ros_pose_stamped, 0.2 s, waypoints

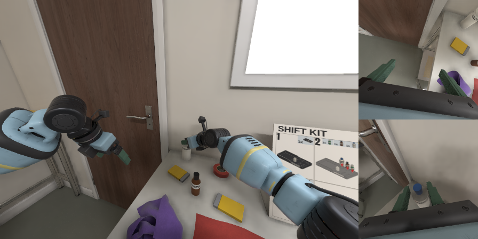R 756 166 109, 55 67 -49, 77 -63 0, 42. L 493 370 150, 42 1 -91, 1 -100 0, 110. Base. Head 19 20. Camera 234 30 422, 89 31 -34, 33 -95 0
right_pose: {position: {x: 0.7558, y: 0.1659, z: 0.1093}, orientation: {x: -0.781, y: -0.370, z: -0.454, w: 0.216}}
right_gripper: {position: 0.0423}
left_pose: {position: {x: 0.4929, y: 0.3701, z: 0.1501}, orientation: {x: -0.976, y: -0.005, z: -0.217, w: 0.003}}
left_gripper: {position: 0.1100}
base: {forward: 0.0000, left: 0.0000, turn_left: 0.000}
head: {pan: 0.333, tilt: 0.350}

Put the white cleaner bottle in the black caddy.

right_gripper: {position: 0.0023}
left_pose: {position: {x: 0.4929, y: 0.3703, z: 0.1500}, orientation: {x: -0.976, y: -0.006, z: -0.216, w: 0.002}}
base: {forward: -0.0001, left: 0.0001, turn_left: 0.000}
